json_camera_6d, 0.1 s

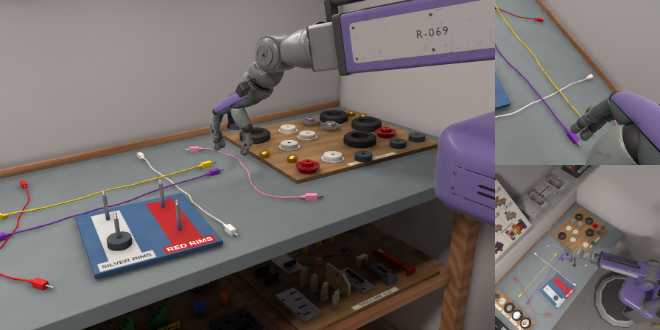R -34 -40 1056, 3 93 37, -78 -21 59, 52, tips 15 14 122, 23 81 123, 7 82 122, -8 31 78, -18 32 70. Base. Camera 447, -3 -93 -37
{"arm": {"position": [-0.034, -0.040, 1.056], "rotation": [-0.626, 0.305, -0.718, -0.779, -0.206, 0.592], "gripper": 0.052, "thumb": [0.015, 0.014, 0.122], "index": [0.023, 0.081, 0.123], "middle": [0.007, 0.082, 0.122], "ring": [-0.008, 0.031, 0.078], "little": [-0.018, 0.032, 0.070]}, "base": [0.000, 0.000, 0.000]}

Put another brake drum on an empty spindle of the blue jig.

{"arm": {"position": [0.010, -0.054, 1.091], "rotation": [-0.659, 0.296, -0.691, -0.751, -0.219, 0.623], "gripper": 0.052, "thumb": [0.015, 0.014, 0.122], "index": [0.023, 0.081, 0.123], "middle": [0.007, 0.081, 0.122], "ring": [-0.008, 0.031, 0.078], "little": [-0.018, 0.032, 0.071]}, "base": [0.000, 0.000, 0.000]}
